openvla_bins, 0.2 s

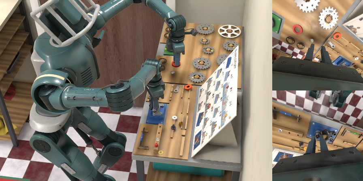R 78 60 1934, 6 74 67, -35 -61 71, 15. L 188 -139 2106, 4 75 67, 16 65 -74, 24. Base. Camera 1428, -5 -74 -67

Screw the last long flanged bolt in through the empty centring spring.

128 128 128 124 62 68 34 128 128 128 128 128 128 55 128 128 128
